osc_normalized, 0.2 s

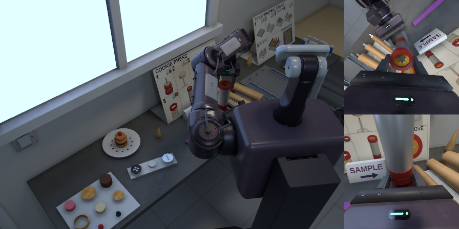R 613 9 43, 88 43 -21, 44 -90 0, 55. L 609 7 189, 0 0 -100, 17 99 0, 61. Base. Camera -514 390 1136, 71 -8 -70, -11 -99 -1

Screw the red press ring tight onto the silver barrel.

[0.000, 0.000, 0.000, 0.000, 0.000, 0.000, 0.22, -0.002, 0.001, -0.003, 0.001, -0.002, -0.636, -0.02, 0.000, 0.000, 0.000]
